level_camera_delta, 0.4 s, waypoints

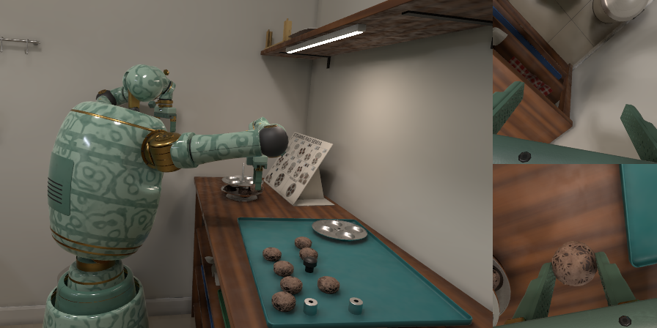R 61 338 1316, 0 100 -2, 12 -2 -99, 46. L -363 209 1661, 0 100 0, -73 0 69, 110. Base. Camera 450, 1 19 98, 100 -6 0

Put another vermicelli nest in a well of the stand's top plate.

R501487653501490500497 L500500500500500500500 B500500500
